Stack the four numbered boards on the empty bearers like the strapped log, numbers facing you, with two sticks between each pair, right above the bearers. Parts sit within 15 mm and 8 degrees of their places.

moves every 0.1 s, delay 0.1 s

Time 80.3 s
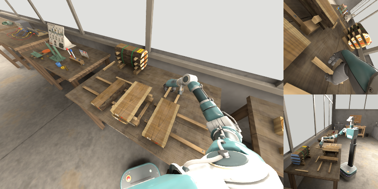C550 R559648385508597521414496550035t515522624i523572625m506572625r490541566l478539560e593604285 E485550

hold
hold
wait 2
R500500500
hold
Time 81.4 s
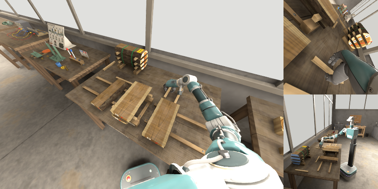C550 R559649386508597521414496551033t515523624i523571625m506571625r490541566l478539560e592605285 E485550

R498512501t500511500m500494500
R500507500t500501500i500494500m500494500
R501504499t501505498i500497499m500497498l500500499
R500503499t501512495i499494497m499494496r500500497l501500497
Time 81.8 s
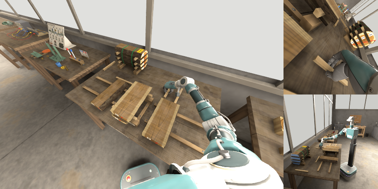C550 R558655387508597521414496551015t515531625i524561626m507561626r490541566l478539560e590606286 E485550

Rt502519493i498492496m499492496
Rr500500497l501501497
R500500499r500500497l501501497
R499496498500501499500
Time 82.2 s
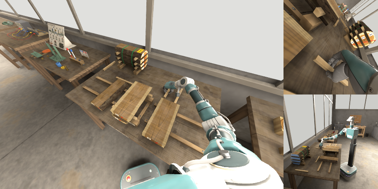C550 R558655387508597521414496551013t515532624i523560625m506560625r490540563l479539557e589606286 E485550

R497490497500502499500r500500497l500500498
R493481496500505500500
R489474496500509500500i499491497r500501497l500500498
R485470496500512500500
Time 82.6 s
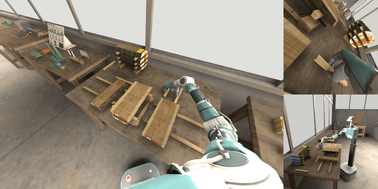C550 R557651386509597521416496555013t515532624i523560625m506560625r491540559l479540554e591606285 E485550

R481469496501515500500
R480468497501517500500r499501498l500501499
R479468498500518500500
R479468498500518500500
